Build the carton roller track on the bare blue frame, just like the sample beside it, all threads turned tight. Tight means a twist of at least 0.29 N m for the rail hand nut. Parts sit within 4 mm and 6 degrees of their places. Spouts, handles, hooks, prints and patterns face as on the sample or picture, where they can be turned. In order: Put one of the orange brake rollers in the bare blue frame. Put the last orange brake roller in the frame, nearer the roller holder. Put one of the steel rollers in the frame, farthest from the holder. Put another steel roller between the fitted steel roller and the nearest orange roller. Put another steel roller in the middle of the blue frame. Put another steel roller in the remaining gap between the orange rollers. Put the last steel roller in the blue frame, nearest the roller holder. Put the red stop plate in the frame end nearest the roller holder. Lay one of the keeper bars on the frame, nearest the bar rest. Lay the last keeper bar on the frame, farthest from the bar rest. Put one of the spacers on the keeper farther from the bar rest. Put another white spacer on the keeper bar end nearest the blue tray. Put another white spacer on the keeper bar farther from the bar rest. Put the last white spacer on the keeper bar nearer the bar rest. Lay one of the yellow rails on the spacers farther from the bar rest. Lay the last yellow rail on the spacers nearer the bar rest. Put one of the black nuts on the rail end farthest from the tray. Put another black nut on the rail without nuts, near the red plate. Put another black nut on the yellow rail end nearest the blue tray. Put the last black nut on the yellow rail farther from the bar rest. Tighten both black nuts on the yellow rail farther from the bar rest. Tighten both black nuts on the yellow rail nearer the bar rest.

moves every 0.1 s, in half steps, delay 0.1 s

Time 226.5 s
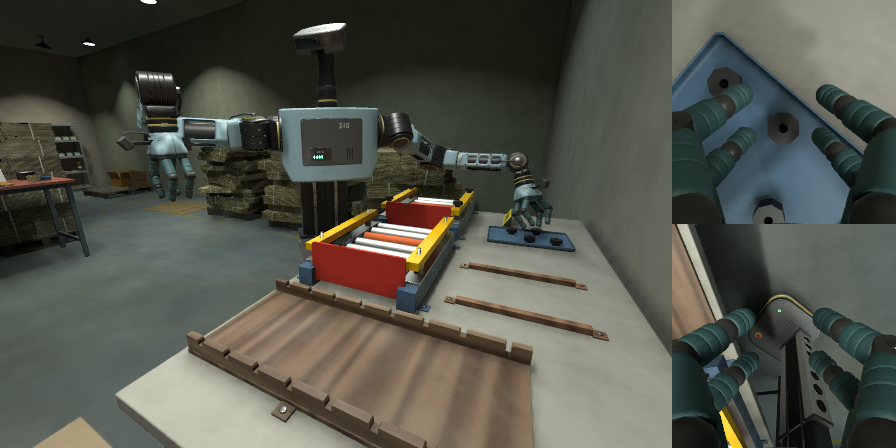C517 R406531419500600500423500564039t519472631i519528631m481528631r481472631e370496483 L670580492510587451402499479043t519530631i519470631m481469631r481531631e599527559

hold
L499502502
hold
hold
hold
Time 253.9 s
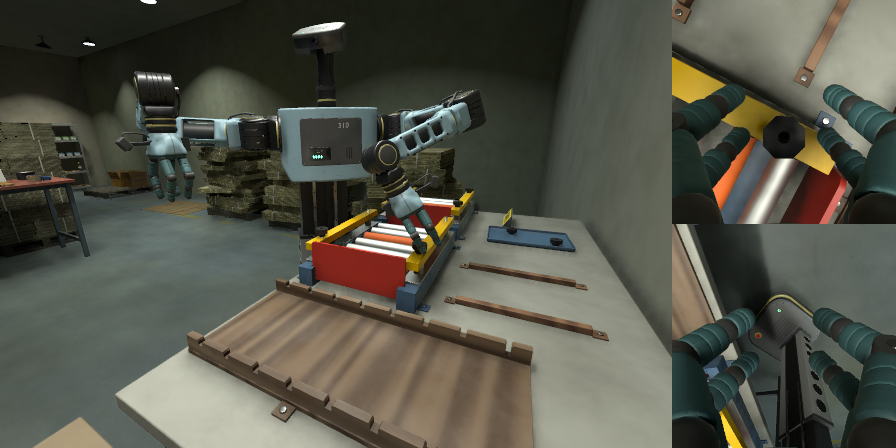C517 R406531418500600500423500564039t519472631i519528631m481528631r481472631e370495484 L552561414550586497494501400054t519535631i519465631m481465631r481535631e586489455

L502454504
L501454503
L502460501
L501474503
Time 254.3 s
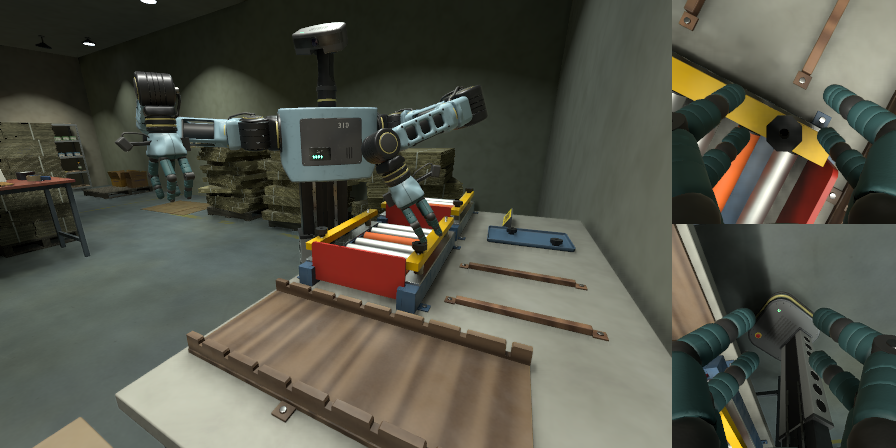C517 R406531418500600500423500564039t519472631i519528631m481528631r481472631e370495484 L552554414550587497494500400054t519535631i519465631m481465631r481535631e587486456

hold
hold
hold
hold
B498502504
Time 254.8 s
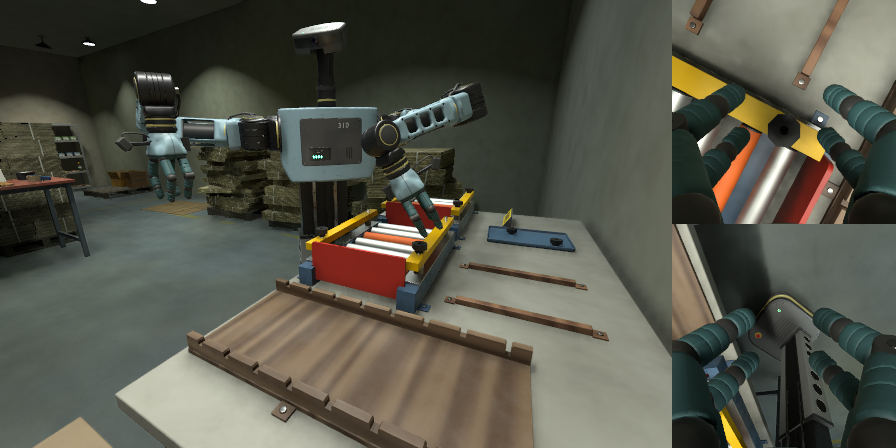C517 R406531418500600500423500564039t519472631i519528631m481528631r481472631e370495484 L552552414550586497494501400054t519535631i519465631m481465631r481535631e587485456

B491509514
B480519530
B470528545
B462534557
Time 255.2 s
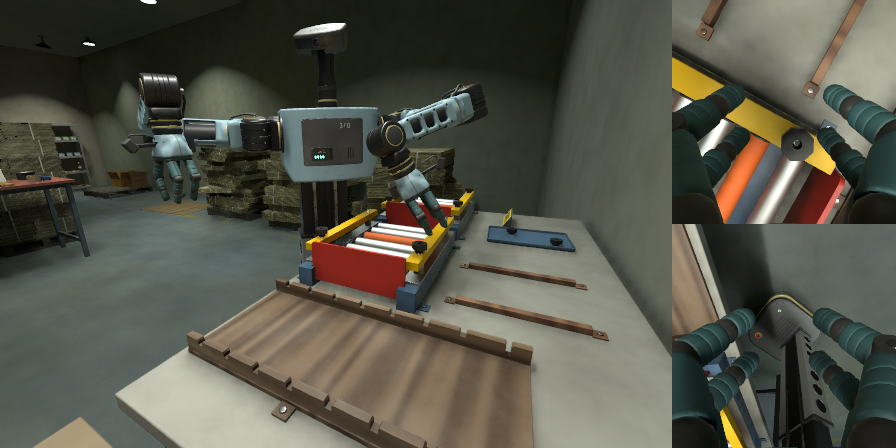C517 R415532418501600500419500559039t519472631i519528631m481528631r481472631e378495483 L561552423551586501500501400054t519535631i519465631m481465631r481535631e597485473

B456539564
B453541568
L496498500 B454540568
B457537563
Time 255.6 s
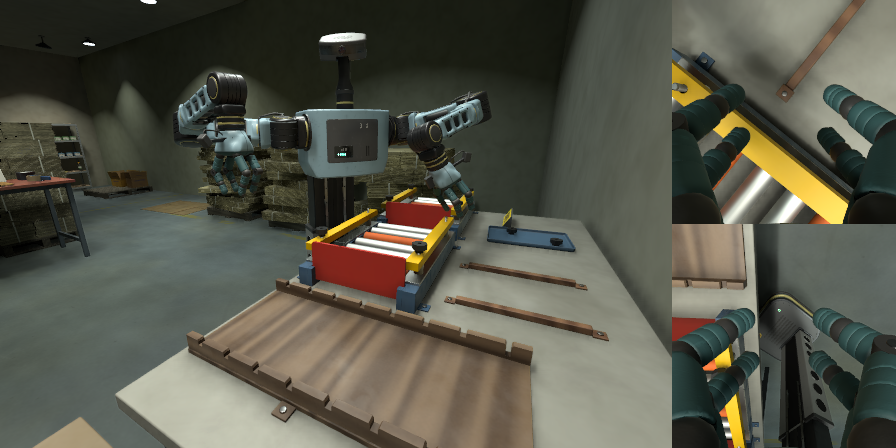C517 R449531430500600500409500542039t519472631i519528631m481528631r481472631e400495484 L592552462549587510519500402054t519535631i519465631m481465631r481535631e616485517

B463533555
B471526543
B481517529
L496500495500500500500 B492508513
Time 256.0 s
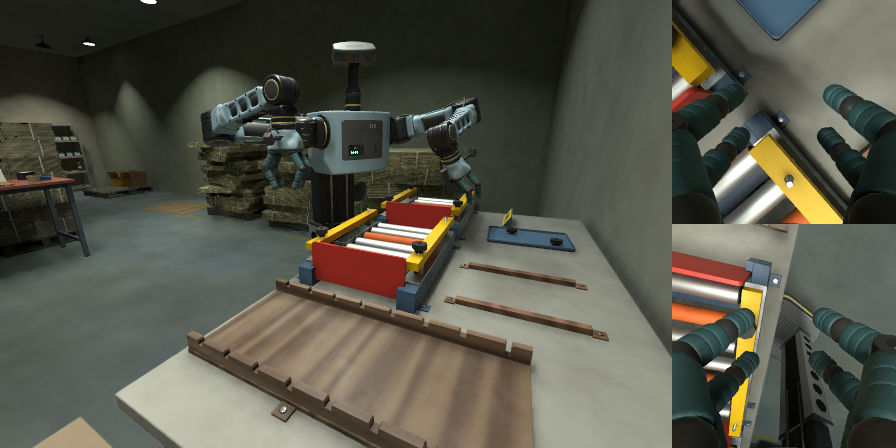C517 R471531441500600500404500529039t519472631i519528631m481528631r481472631e412495486 L608552493547587516532500405054t519535631i519465631m481465631r481535631e623485544

hold
hold
hold
hold
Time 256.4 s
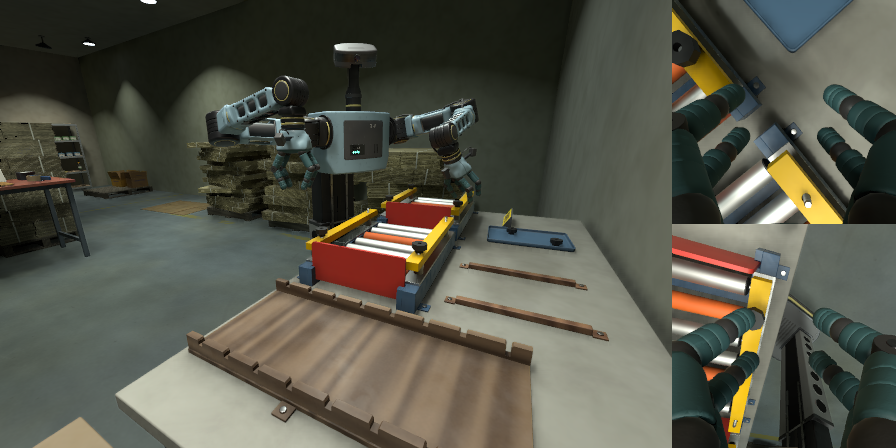C517 R474532441500600500404500527039t519472631i519528631m481528631r481472631e415495487 L610552496547587518534501406054t519535631i519465631m481465631r481535631e624485550

hold
hold
hold
hold
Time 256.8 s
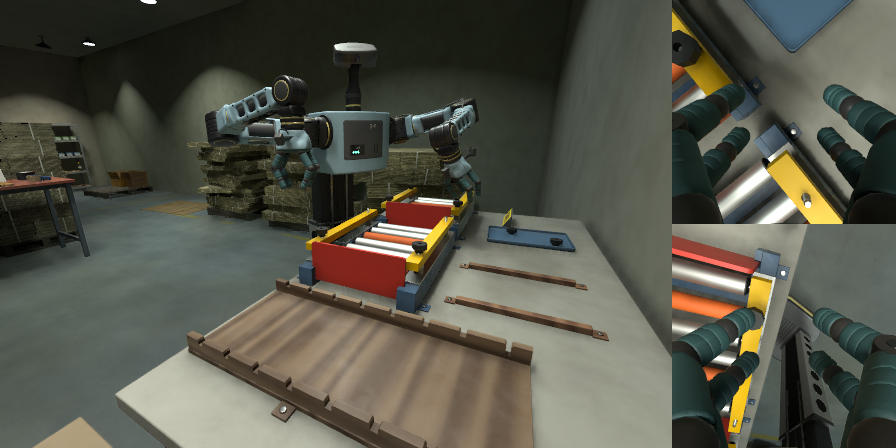C517 R474531442500600500404500527039t519472631i519528631m481528631r481472631e415495487 L610552497547587517534500406054t519535631i519465631m481465631r481535631e624485550

L515494498500504500500
L534488498500508500500t500495500i500505500m500505500r500495499
L568484497500518500500r500495499
L595486495500524500500t500495500i500505500r500495500
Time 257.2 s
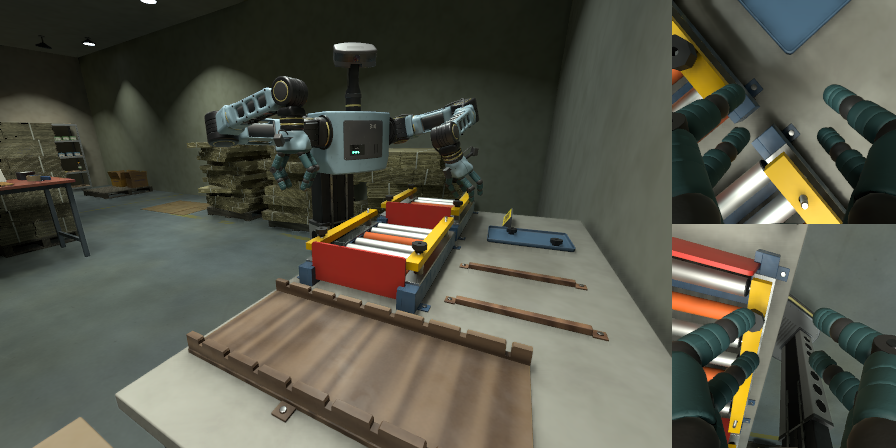C517 R474532442500600500404500527039t519472631i519528631m481528631r481472631e415495487 L613551496547587516532501405050t519533631i519467631m481467631r481533631e626484552

L618488488498530499500t500499500i500501500m500501500r500499500
L629492485498534499500t500496499i500507499m500506499r500493499
L634494484498536499500t500498500i500502500m500503500r500498500
L639496484498538499500t500496500i500505500m500505500r500495500
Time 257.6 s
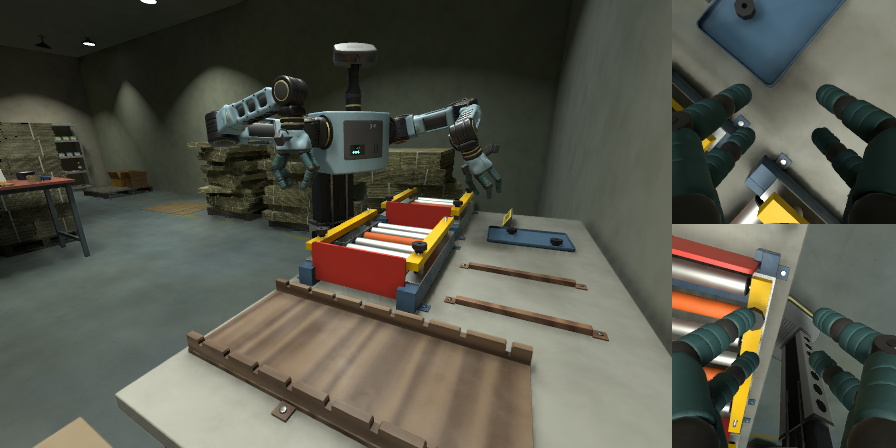C517 R474531442500600500404500527039t519472631i519528631m481528631r481472631e415495487 L632549493549587508515501401041t519529630i519472631m481471630r481528630e631484561

L640498485498538499500t500501501i500500501m500499501r500501501
L640502485499538497500t500501501i500499501m500499501
L638508486499536497500t500501500i500498500
L638518486499536497500
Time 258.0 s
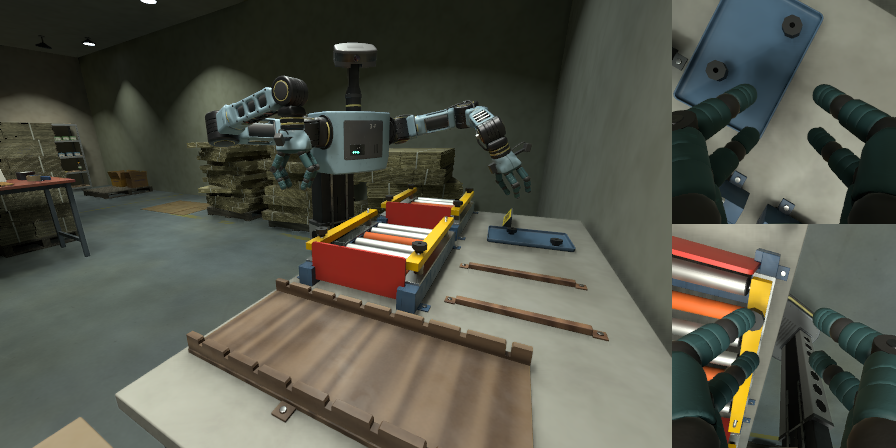C517 R474531442500600500404500527039t519472631i519528631m481528631r481472631e415495487 L655550490549587498494501400040t519528631i519473631m481472631r481528631e634487567

L633532486498536499500
L628550487498534499500
L615570489497530498500
L601588489497526498500
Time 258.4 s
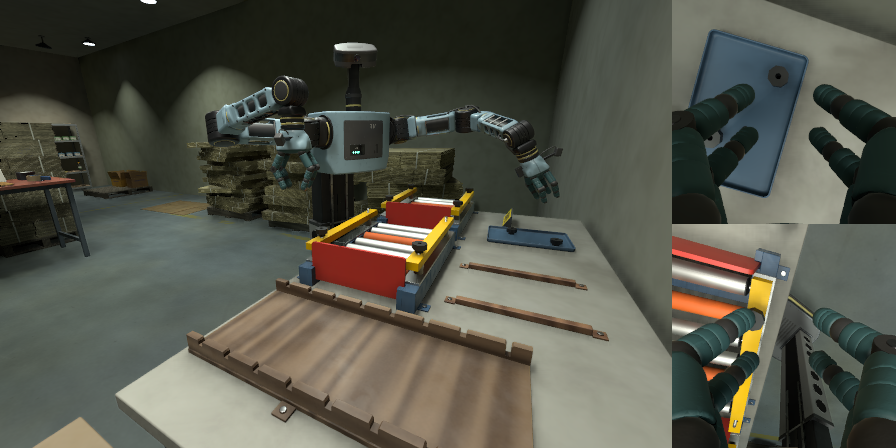C517 R474531442500600500404500527039t519472631i519528631m481528631r481472631e415495487 L677555487547587488475501403040t519528631i519472631m481472631r481528631e635493567

L575606492497520498500
L553614495499516497500
L530602497
L514580499
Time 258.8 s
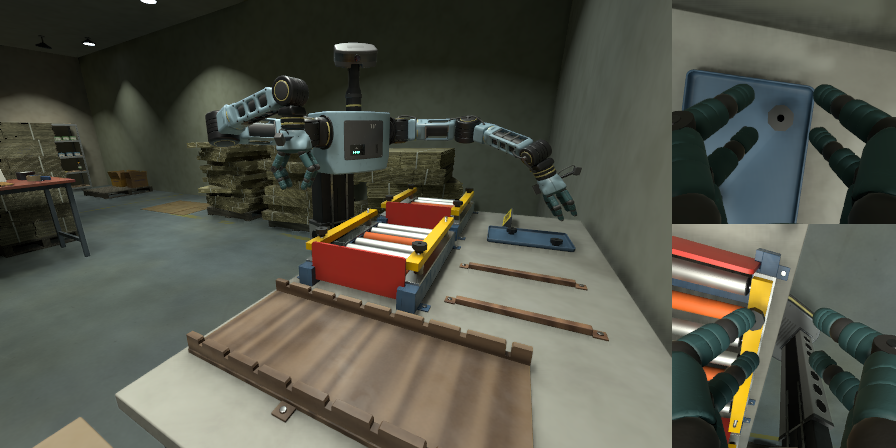C517 R474531442500600500404500527039t519472631i519528631m481528631r481472631e415495487 L690573486546587483464501407040t519528631i519472631m481472631r481528631e633504561

L503550502498502499500
hold
hold
hold
